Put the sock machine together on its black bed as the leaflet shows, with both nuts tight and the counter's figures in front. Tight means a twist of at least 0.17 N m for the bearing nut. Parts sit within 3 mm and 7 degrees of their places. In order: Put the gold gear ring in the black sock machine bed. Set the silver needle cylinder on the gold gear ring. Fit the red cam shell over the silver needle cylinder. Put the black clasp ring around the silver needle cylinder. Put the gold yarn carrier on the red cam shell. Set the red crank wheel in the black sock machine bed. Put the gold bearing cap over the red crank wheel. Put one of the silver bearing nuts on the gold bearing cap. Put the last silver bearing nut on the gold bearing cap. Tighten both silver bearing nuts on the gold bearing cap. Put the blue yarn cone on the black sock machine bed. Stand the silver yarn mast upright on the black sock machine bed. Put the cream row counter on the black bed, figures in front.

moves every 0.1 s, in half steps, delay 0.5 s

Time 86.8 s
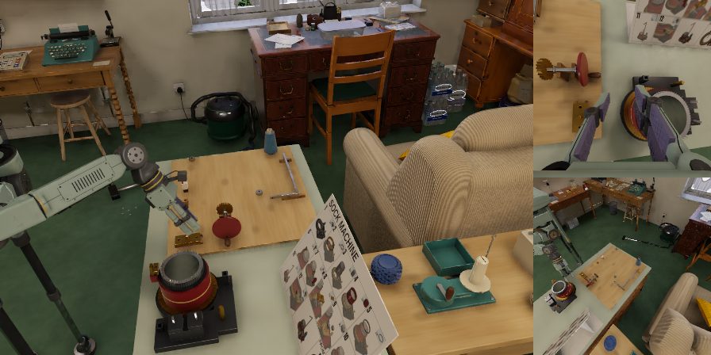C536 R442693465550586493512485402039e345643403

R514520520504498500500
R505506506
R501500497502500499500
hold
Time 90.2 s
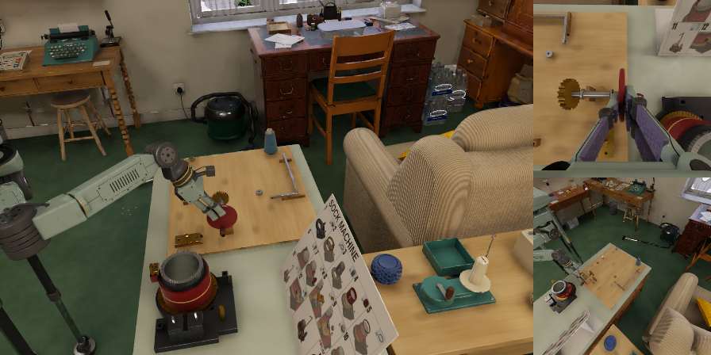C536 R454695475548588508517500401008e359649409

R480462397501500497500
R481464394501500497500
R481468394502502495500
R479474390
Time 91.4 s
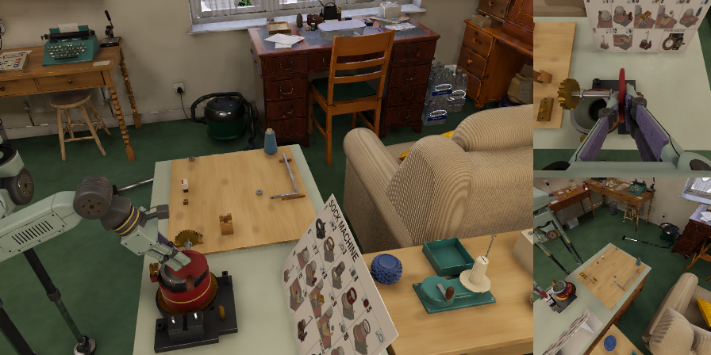C536 R442679408554584509517500401008e324656393

R496580486501502497500
R496564495
R497550499
R500528500
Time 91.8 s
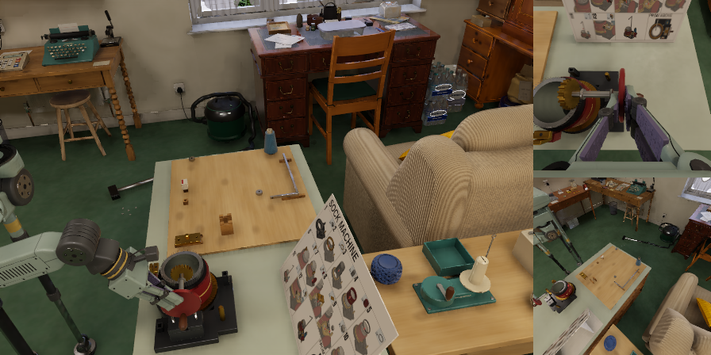C536 R440693395556583509516500401008e319664391

hold
hold
hold
R498496501501500497500
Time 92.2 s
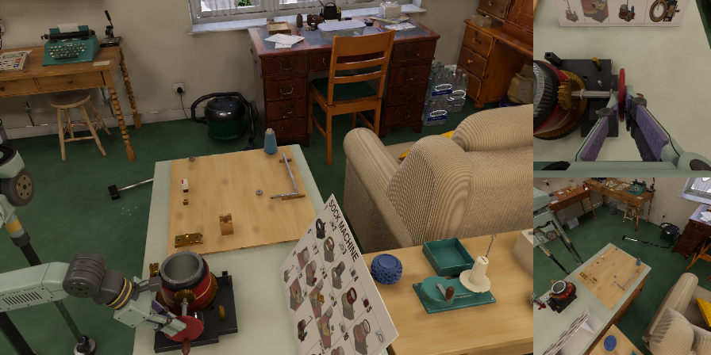C536 R439711391557582509515500401008e315676391

hold
R497498499502498499500
R497500499503498501500
R497502499504498500500
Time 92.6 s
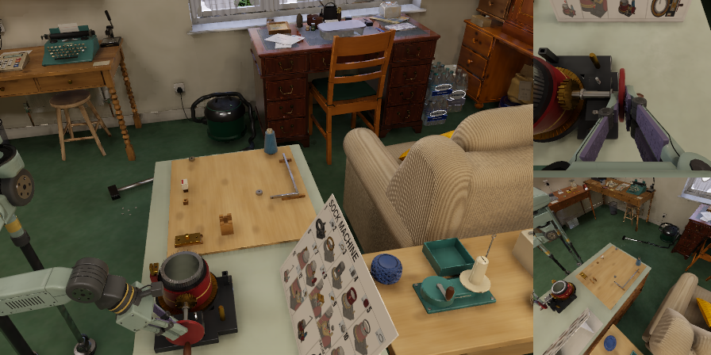C536 R439712392556582509515500401008e315677391

R498502501504498500500
R497504499
R499506498
R499508498
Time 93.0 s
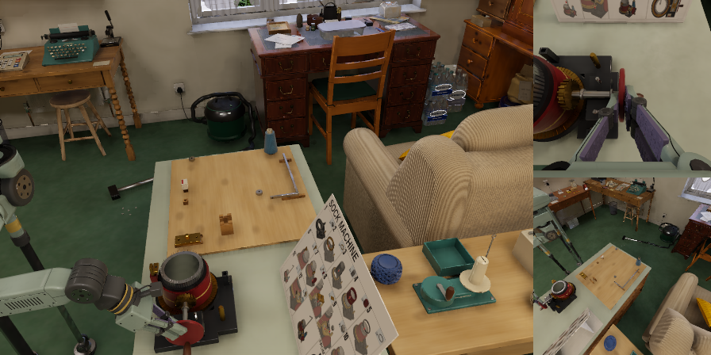C536 R439712391557582509516500401008e315677391

R500508500
R498508501
R498506501502500499500
R497506499
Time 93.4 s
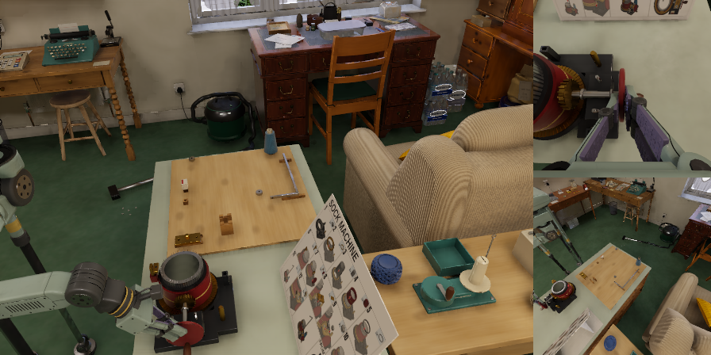C536 R439714391556582511517502402008e315679391

R498506501
R498506501
R498504501
hold
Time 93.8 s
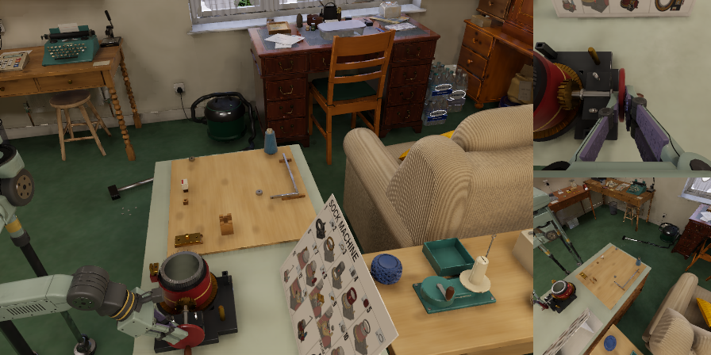C536 R439716391556582511517502402008e315680391

hold
R500504500499500503515
R500500500499500503508
hold
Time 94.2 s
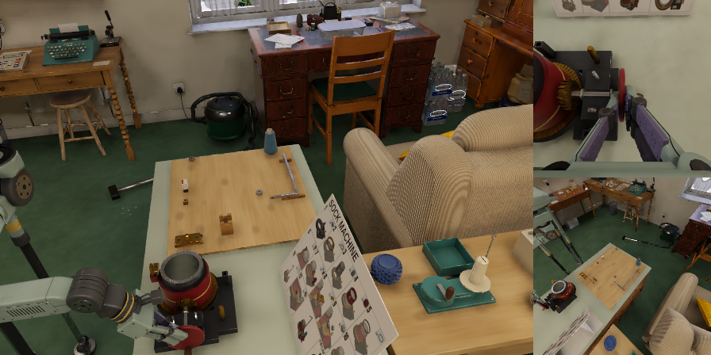C536 R438717391557581512517502401008e315681391

hold
hold
hold
hold
hold
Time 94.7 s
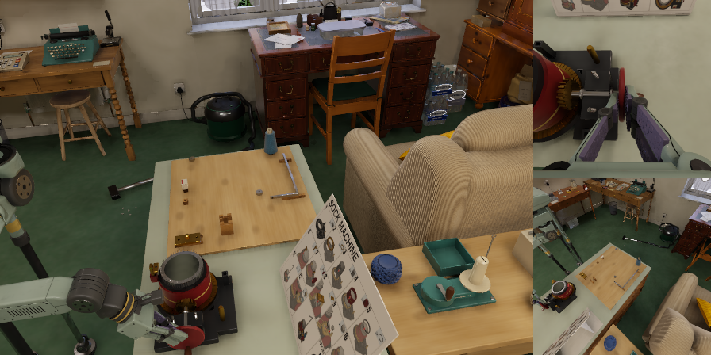C536 R438717391556582512517502401015e315680391

hold
R500474500
R499446503
R498420505498500501500
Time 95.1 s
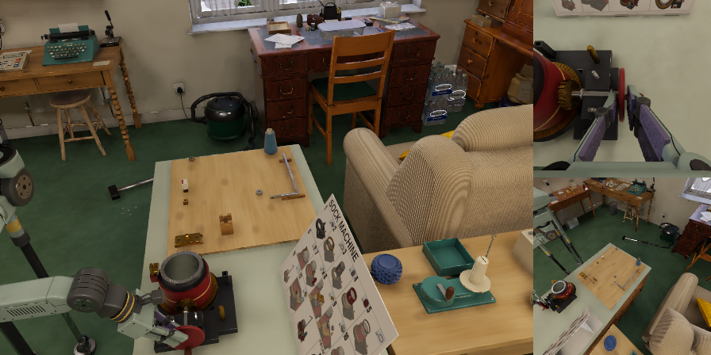C536 R438717391556582512517502401016e315680391

R498416514496500502500
R496424544489502501500
R492446577483504501500e498450501
R491472597480506500500e504456503
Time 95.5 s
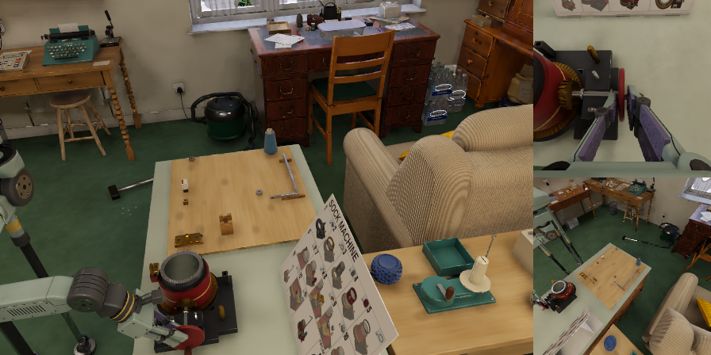C536 R438715391556582512517503401016e315679391

R490490604481506502500e511460504
R488500605483506501500
R488502605483506501500
R489504607481504502500
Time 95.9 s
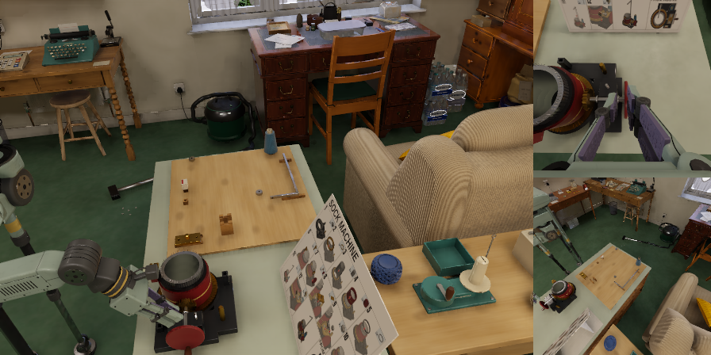C536 R438698398556583506516497401016e316666391

R489504607482504504500
R490504609488504508500
R487504608496504515500
R487504608505502524500
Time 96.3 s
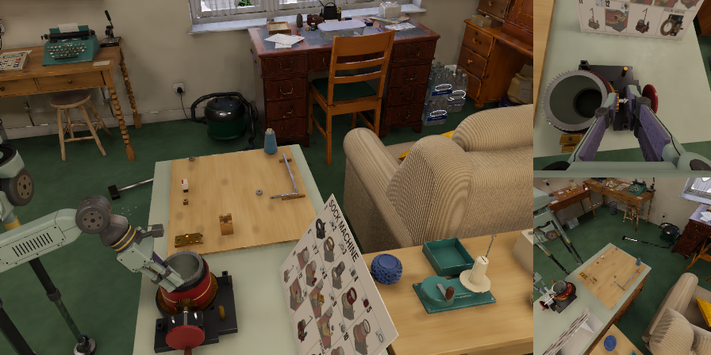C536 R435695419555583492511483402016e319658392

R487504608510500531500
R487508608512498534500
R486514606514500533500
R486528602514500533500
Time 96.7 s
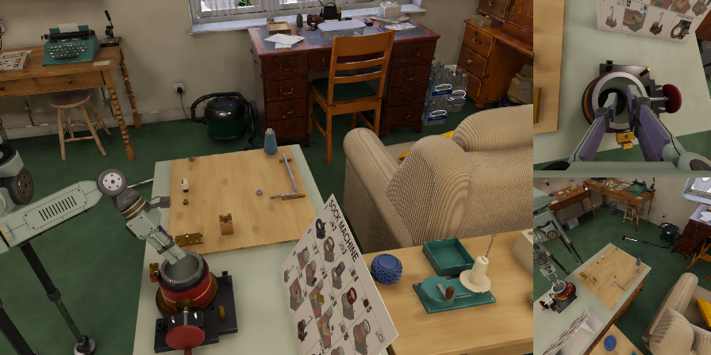C536 R433696442551584481509473404016e334648397

R489546594514500533500
R491564575514500533500
R493574550513500527500
R495572527509500520500
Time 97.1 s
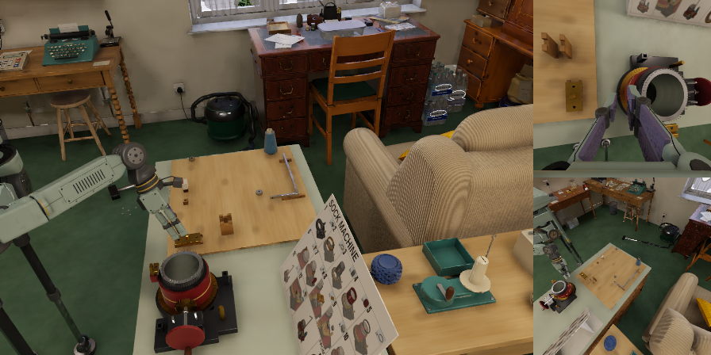C536 R431697462535593486513481403016e348645404

R496562511506498513500
R499536503
R500512500501500502500
hold
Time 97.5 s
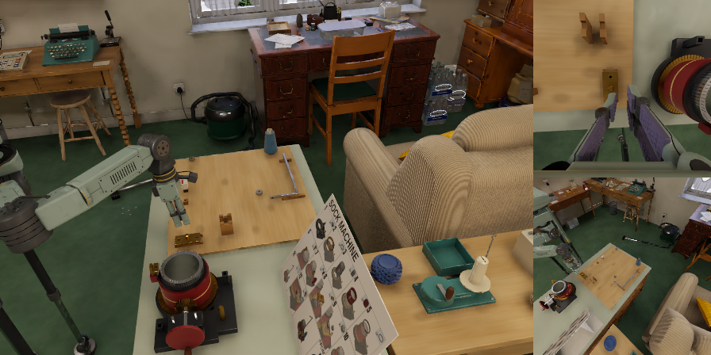C536 R428708483508600496516495401016e367651415

hold
R502516499502500499508
R502532499
R500538500500500500500
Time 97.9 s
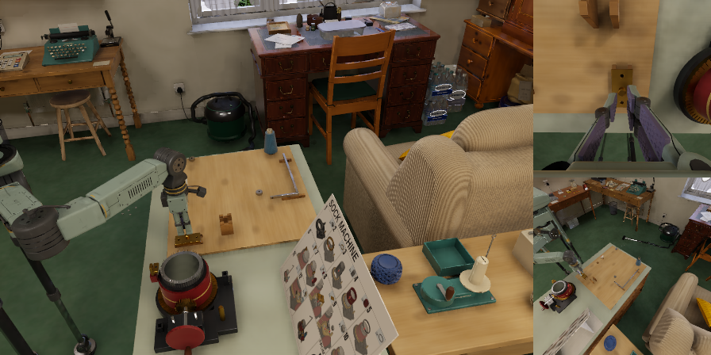C536 R427719485500600500517500401016e369656416

R501530502
R500516500
R500506500
hold
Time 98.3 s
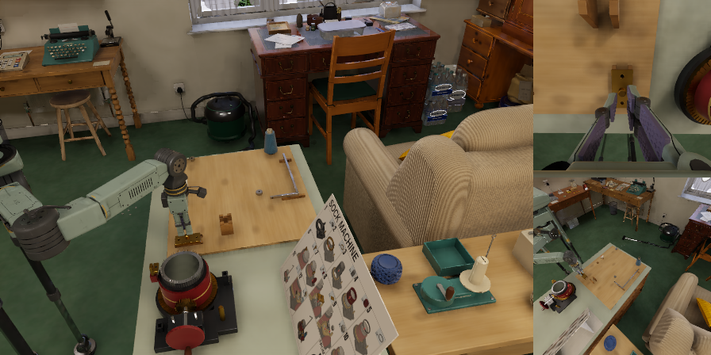C536 R427721485500600501517501401018e369658416

hold
R500500500500500500476
hold
hold
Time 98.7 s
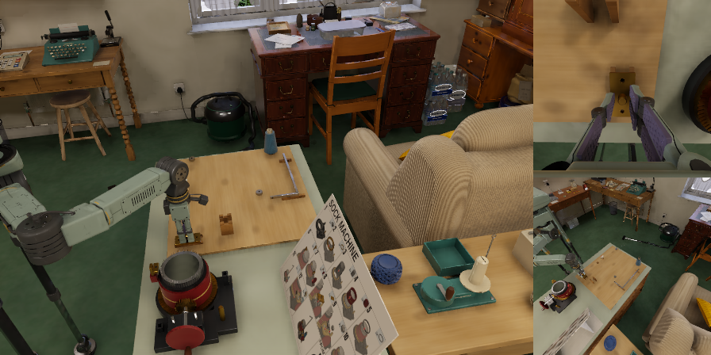C536 R428726485500600500517500401024e370660416

hold
hold
hold
hold
hold
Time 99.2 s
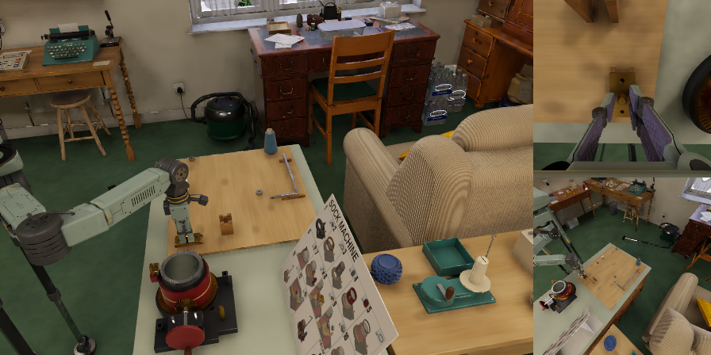C536 R428726485500600500517500401017e370660416

R500476500498500496500
R501452497498500492500
R502428490497500484500e479466488
R506416480493500477500
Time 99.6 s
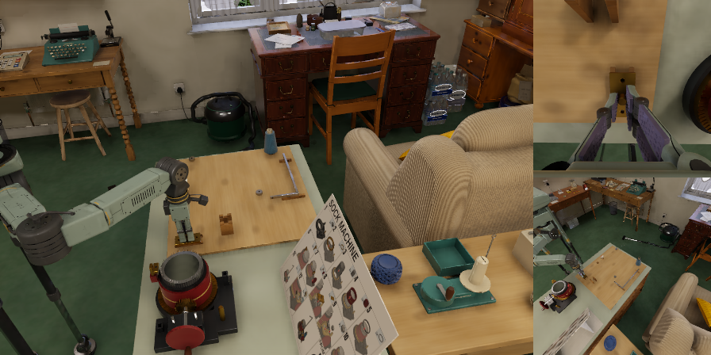C536 R428726485500600500517500401012e370660416

R510410464491500471500
R511410448491500467500
R513420430493500466500
R516432417491500467500
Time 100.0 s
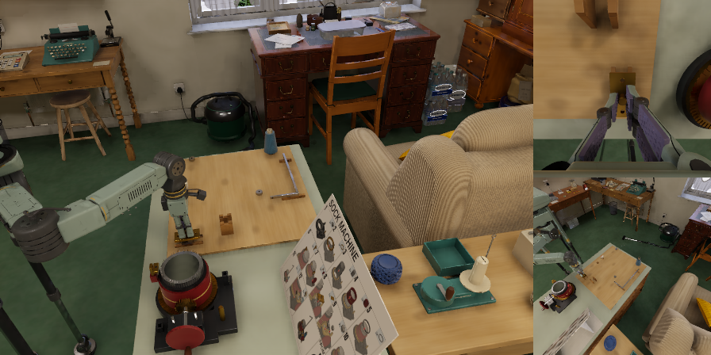C536 R428718484506600499516498401012e367655415

R518446407491500467500
R519456400491500467500
R518468398492500475500
R518476398495500485500
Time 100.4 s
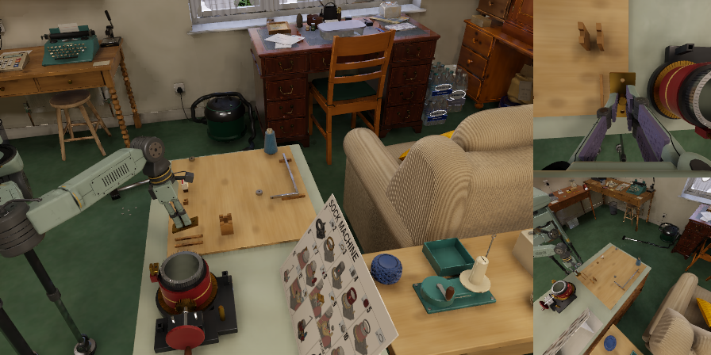C536 R430699474529595493515488402012e355646408

R517480397500500500500
R516480395504500514500
R515482396507500523500
R516488397506500531500
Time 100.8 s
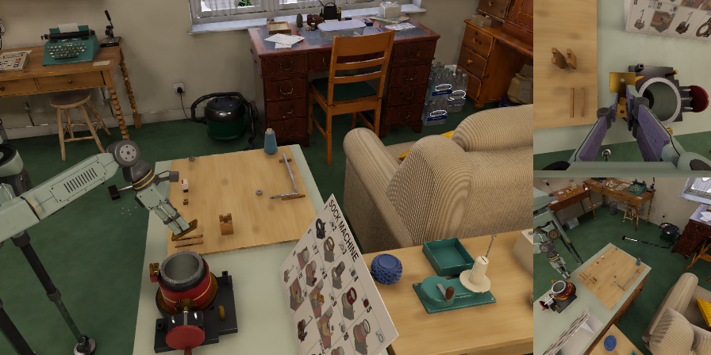C536 R434690454549586487511479403012e338645400

R516496393507500534500
R515512400509500533500
R512534408509500533500
R510556427507500532500
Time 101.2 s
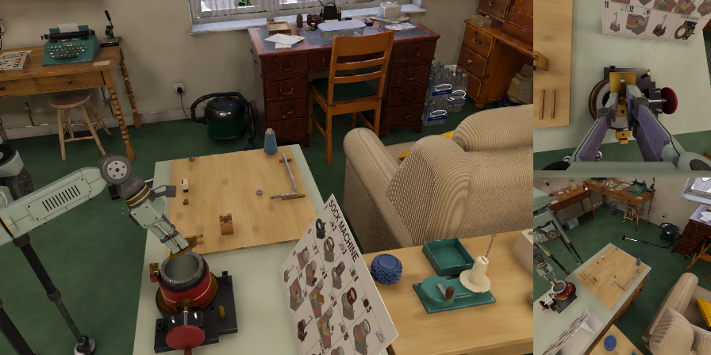C536 R437686432543590490513482402012e332647397

R507570450505500529500
R504574471503500525500
R501566488501500515500
R501550497501500506500
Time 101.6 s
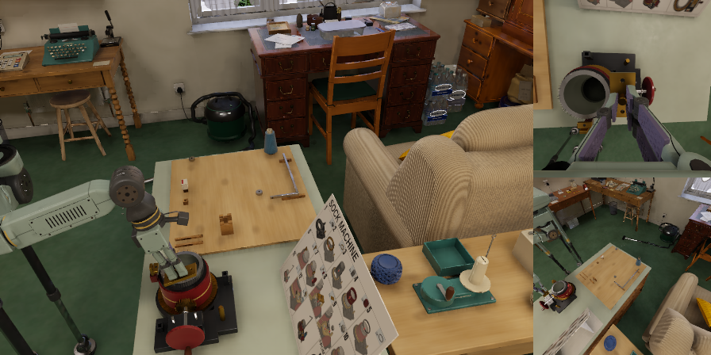C536 R440689411519598497517494402012e341648400

R500526500
R498508501
hold
hold
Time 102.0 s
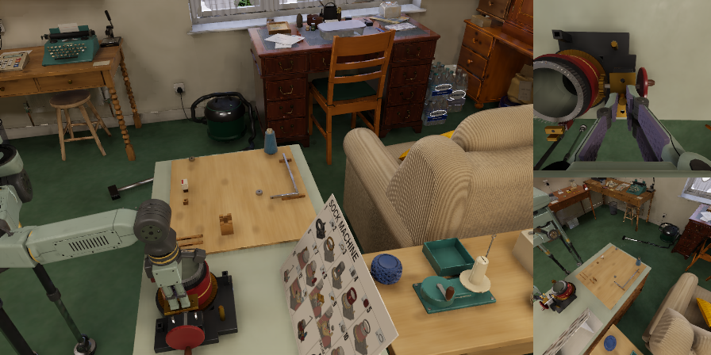C536 R441703403501600500517500402012e351654403

hold
R500500500500502500500
R499502498500504500500
R497508499
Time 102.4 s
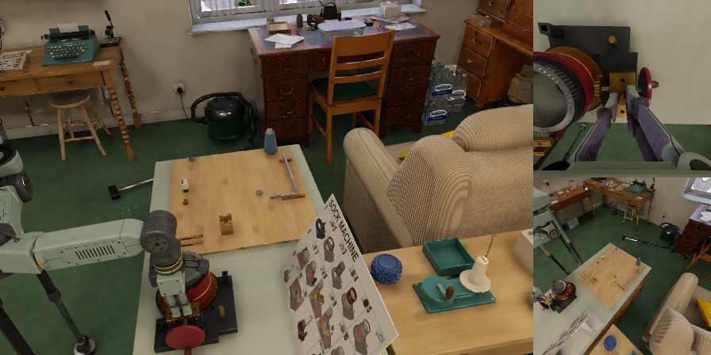C536 R441707403501600501517500402012e350656403

R498510501
R501510502
R500510500
R500510500
R500510500
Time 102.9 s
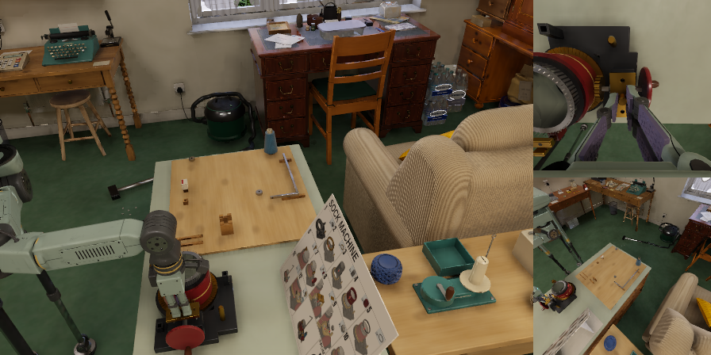C536 R441707403501600501516500401012e350656403

R500510500
R500510500
R500510500
R500510500
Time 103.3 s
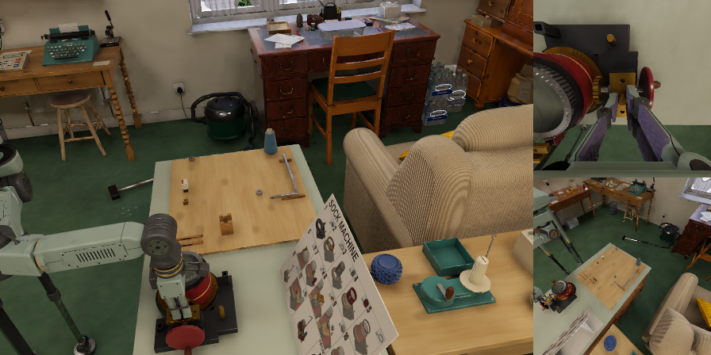C536 R441710403501600501516500401012e350657402

R500510500
R500510500
hold
hold
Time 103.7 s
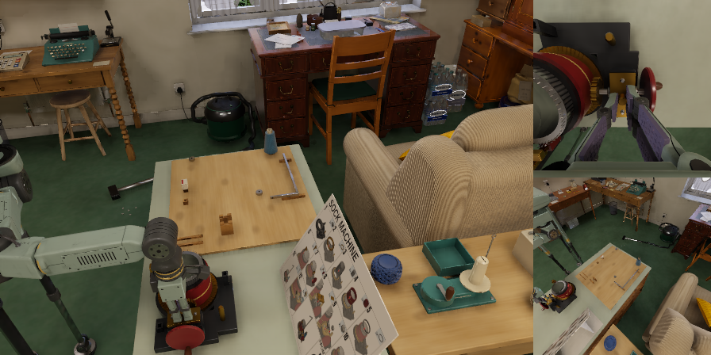C536 R441712403501600501516500401012e350658402

R500502500500500500514
R500500500500500500510
hold
hold
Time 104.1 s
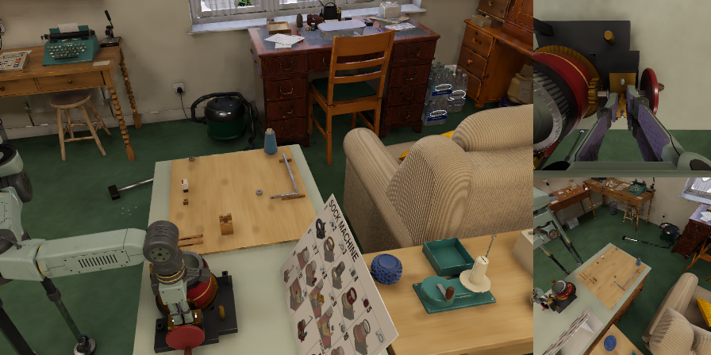C536 R441715403501600500516500401012e350659402

hold
hold
hold
R500474500500500500512
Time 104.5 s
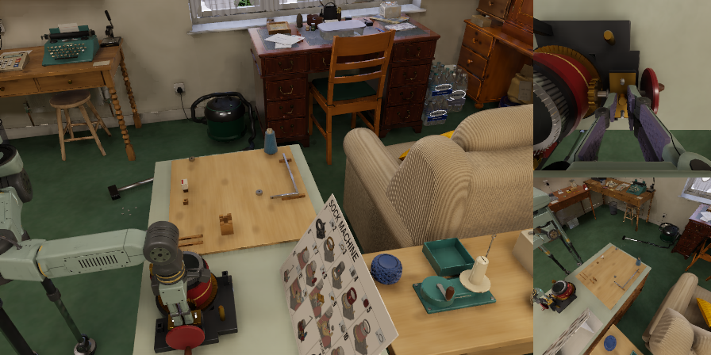C536 R441715403501600501516500401022e350659402

R499444503
R499420516501500493500
R496416533503500488500e480472494
R493426559504500485500
R489442585504500485500
R487468599504500485500
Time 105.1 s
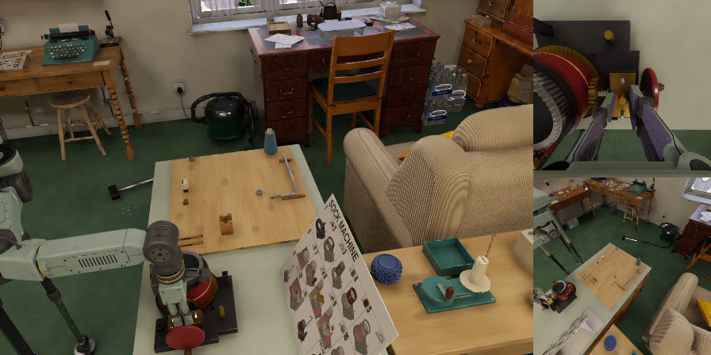C536 R441711403501600501516500401024e350657402

R485486609505500482500
R484500612505500482500
R486504611506500484500
R487504612506500484500
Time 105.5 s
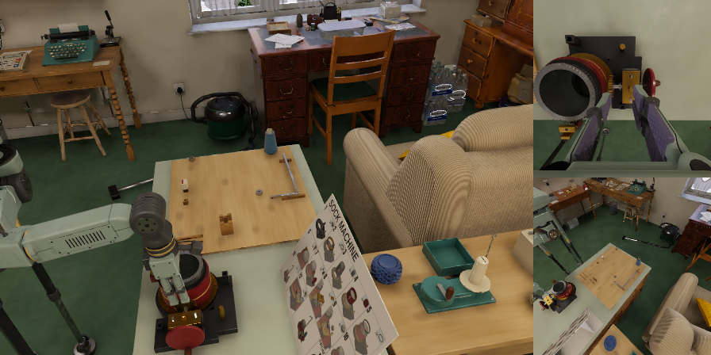C536 R440696410509600502516501401034e346652401

R485504609506500484500
R485504613507498483500
R486504611505498482500
R485504613505500482500
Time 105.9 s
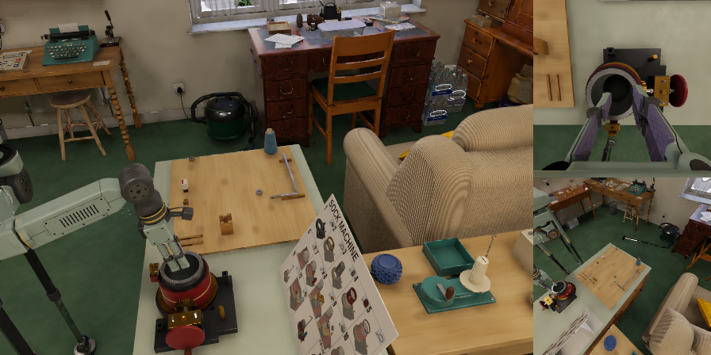C536 R437692432521598504516501401034e341651399

R485504609506500484500e531502514
R486504611506500484500
R487504608506500484500
R486502611504500485500
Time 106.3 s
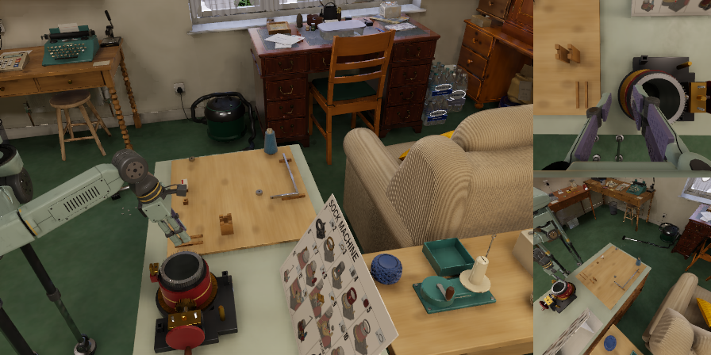C536 R434693458534594508516502401034e342650400

R485502609504498489500
R484502607502498495500
R483504610
R483504612499500503500
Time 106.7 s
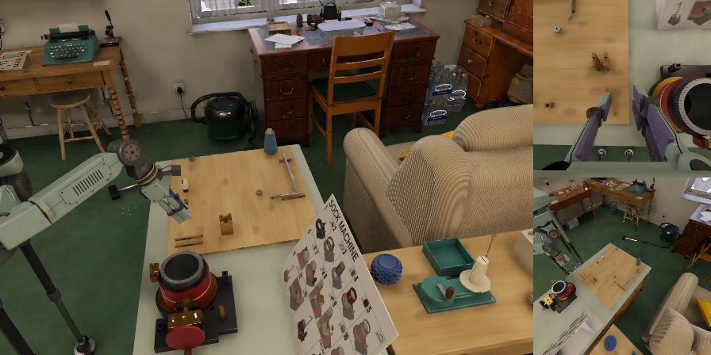C536 R431694481546588510516503401034e350649404

R484504612498500505500
R485502609498500510500
R483504610498500514500
R482504611497500517500
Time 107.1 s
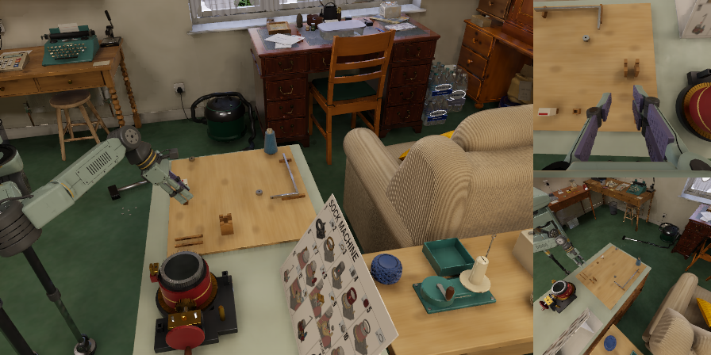C536 R428694504551585512517504401034e364644415

R481504609497500517500
R482504611497498517500
R483504612497498517500
R483504608497500517500
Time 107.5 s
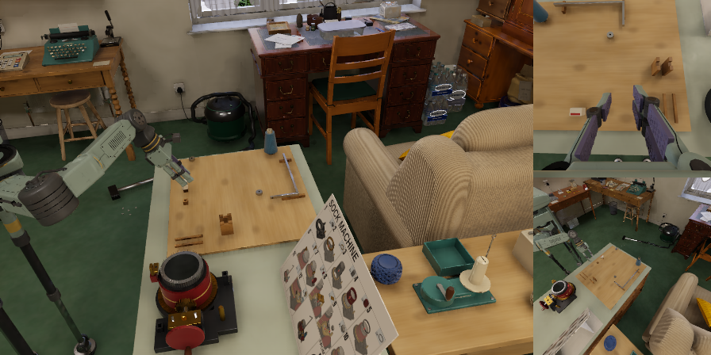C536 R424695527547588510516503401034e379640435

R482502611497500517500
R484504607497500517500
R484506612497500517500
R483514610497500517500
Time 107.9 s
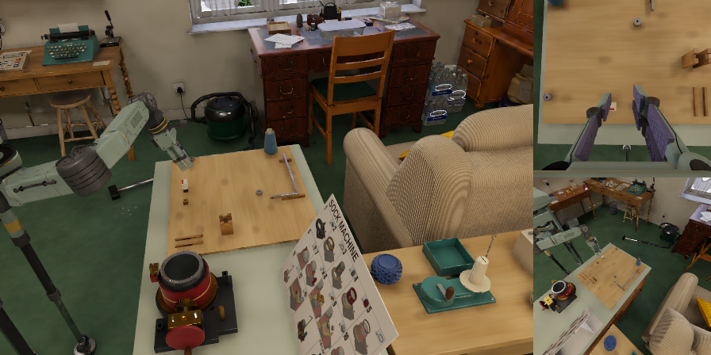C536 R421696551535593508516502401034e389639459

R482522606496500515500
R485542598498500514500
R487560584498500514500
R491576564499500516500
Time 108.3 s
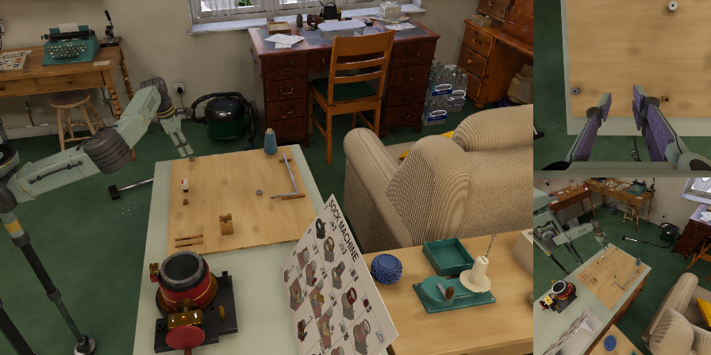C536 R418696571524597505516501401034e393640478

R494580543500498513500
R498578523500500509500
R500566509500500504500
R501538502
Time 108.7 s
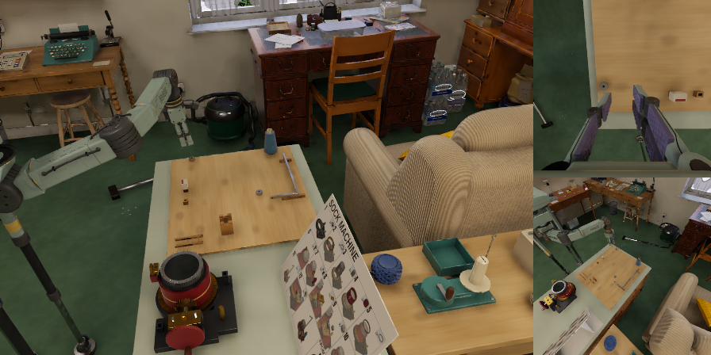C536 R414703595510599502515500401034e391649508

R500512500501500502500
hold
R500500500500500500500
R502502499
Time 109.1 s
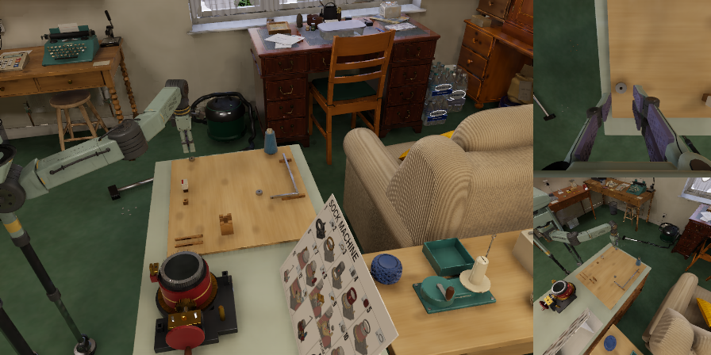C536 R412719604501600500516500401034e390659516

R502514499
R500528500
R498534501
R498528501
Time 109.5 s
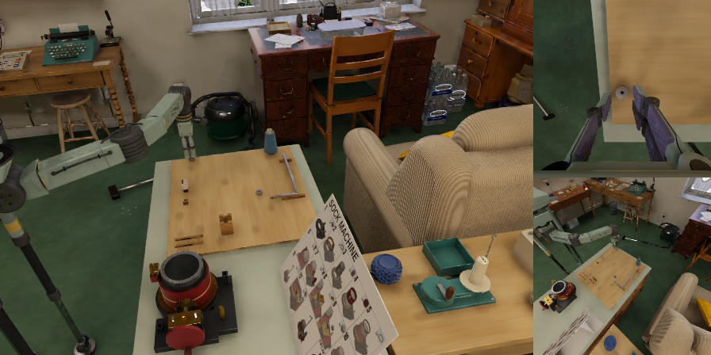C536 R412722604500600500516500401034e390660516

R500514500
hold
hold
hold
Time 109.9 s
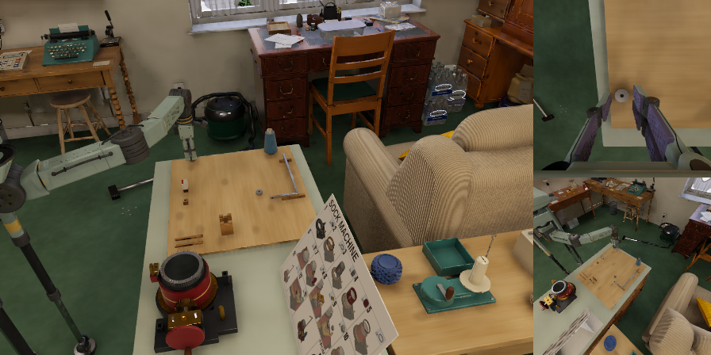C536 R412726604500600500516500401034e390661516

R500500500500500500466
hold
hold
hold
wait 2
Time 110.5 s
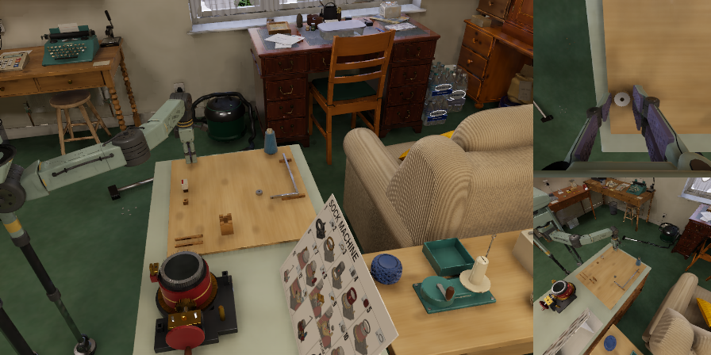C536 R412729604500600500516500401034e390663516

hold
hold
R502476499501500497500
R502452495500500496500
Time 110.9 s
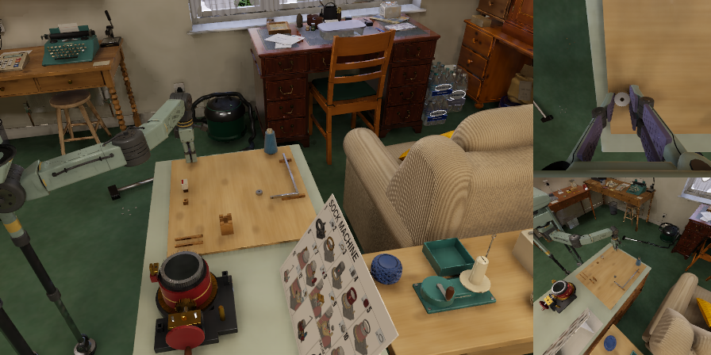C536 R412729604500600500516500401023e390663516

R505428482502500490500
R506422466503500488500
R513426439502500486500e515452424
R516440417502500486500e517460410
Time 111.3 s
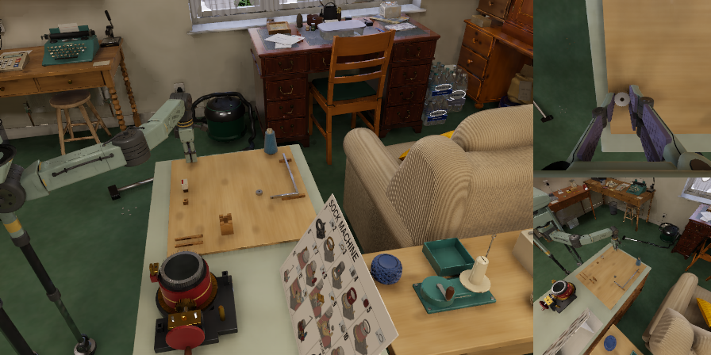C536 R412728604501600500516500401022e391662516

R520458402503500483500
R521474395503500483500
R521484390501500484500
R521488390501500484500
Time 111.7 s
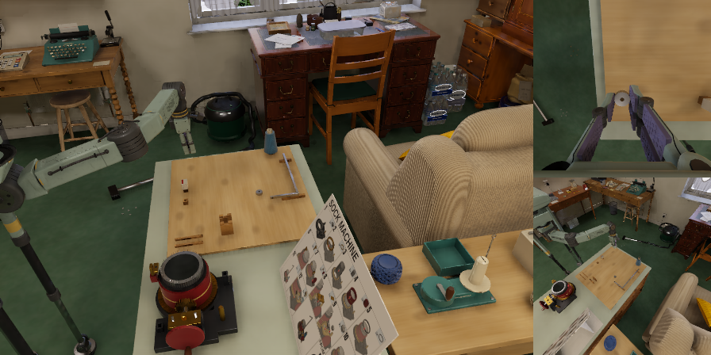C536 R414712596510600502516501401022e392652506

R523488390503500483500
R521488390503500483500
R521488390501500484500
R521488390501500484500
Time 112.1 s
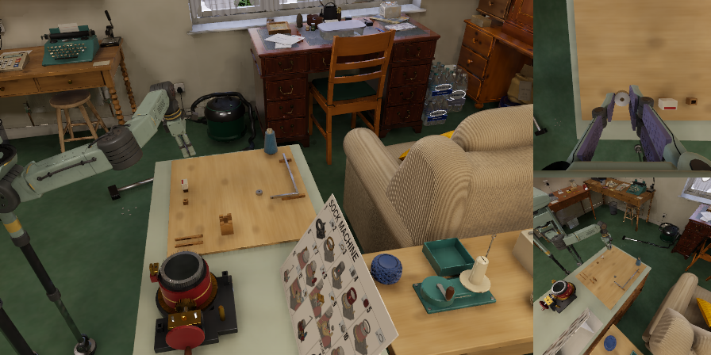C536 R417706578521598505516501401022e394647488

R523488390503502483500
R521488390503502483500
R519488391503500483500
R520488393503500483500
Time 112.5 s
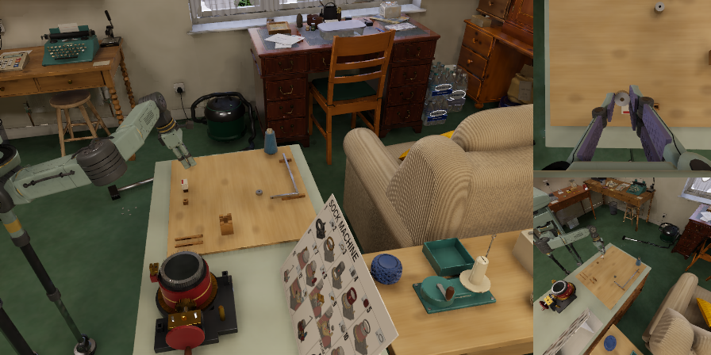C536 R422703555533594507516502401022e391642464

R520488393501500488500
R521488390501500493500
R521488390
R521490390
